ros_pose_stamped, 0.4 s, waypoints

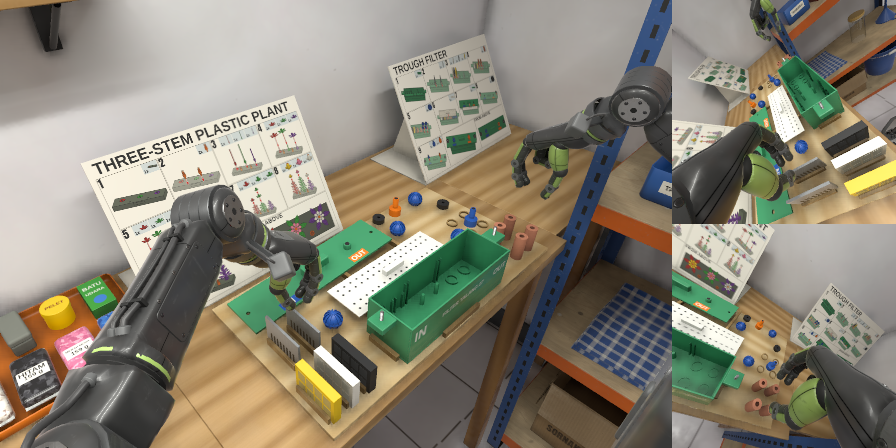R 388 -432 181, 0 0 -100, 99 -17 0, 32, tips 15 23 125, 24 71 125, 6 70 126, -10 40 66, -22 39 59. L 509 16 114, -2 0 -100, -7 100 0, 11, tips 15 -34 123, 23 -60 125, 6 -60 124, -10 -40 66, -21 -39 59. Base. Camera 110 300 614, 59 -54 -60, -67 -74 0
right_pose: {position: {x: 0.3885, y: -0.4315, z: 0.1809}, orientation: {x: 0.764, y: 0.645, z: 0.002, w: 0.001}}
right_gripper: {position: 0.0323}
right_thumb: {thumb_x: 0.0150, thumb_y: 0.0231, thumb_z: 0.1247}
right_index: {index_x: 0.0238, index_y: 0.0706, index_z: 0.1252}
right_middle: {middle_x: 0.0061, middle_y: 0.0704, middle_z: 0.1258}
right_ring: {ring_x: -0.0096, ring_y: 0.0397, ring_z: 0.0658}
right_little: {little_x: -0.0216, little_y: 0.0389, little_z: 0.0593}
left_pose: {position: {x: 0.5091, y: 0.0158, z: 0.1144}, orientation: {x: 0.036, y: -0.999, z: 0.002, w: 0.008}}
left_gripper: {position: 0.0109}
left_thumb: {thumb_x: 0.0153, thumb_y: -0.0344, thumb_z: 0.1233}
left_index: {index_x: 0.0233, index_y: -0.0604, index_z: 0.1247}
left_middle: {middle_x: 0.0059, middle_y: -0.0602, middle_z: 0.1244}
left_ring: {ring_x: -0.0096, ring_y: -0.0403, ring_z: 0.0658}
left_little: {little_x: -0.0212, little_y: -0.0393, little_z: 0.0591}
base: {forward: 0.0000, left: 0.0000, turn_left: 0.000}

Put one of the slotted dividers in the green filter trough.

right_pose: {position: {x: 0.3886, y: -0.4308, z: 0.1812}, orientation: {x: 0.764, y: 0.645, z: 0.001, w: 0.001}}
right_gripper: {position: 0.0327}
right_thumb: {thumb_x: 0.0151, thumb_y: 0.0231, thumb_z: 0.1250}
right_index: {index_x: 0.0238, index_y: 0.0711, index_z: 0.1254}
right_middle: {middle_x: 0.0060, middle_y: 0.0703, middle_z: 0.1259}
right_ring: {ring_x: -0.0096, ring_y: 0.0397, ring_z: 0.0656}
right_little: {little_x: -0.0216, little_y: 0.0384, little_z: 0.0597}
left_pose: {position: {x: 0.5099, y: 0.0087, z: 0.0988}, orientation: {x: 0.014, y: -1.000, z: 0.002, w: 0.007}}
left_gripper: {position: 0.0147}
left_thumb: {thumb_x: 0.0150, thumb_y: -0.0314, thumb_z: 0.1245}
left_index: {index_x: 0.0238, index_y: -0.0616, index_z: 0.1255}
left_middle: {middle_x: 0.0058, middle_y: -0.0615, middle_z: 0.1255}
left_ring: {ring_x: -0.0097, ring_y: -0.0398, ring_z: 0.0662}
left_little: {little_x: -0.0214, little_y: -0.0389, little_z: 0.0592}
base: {forward: 0.0002, left: 0.0002, turn_left: 0.000}
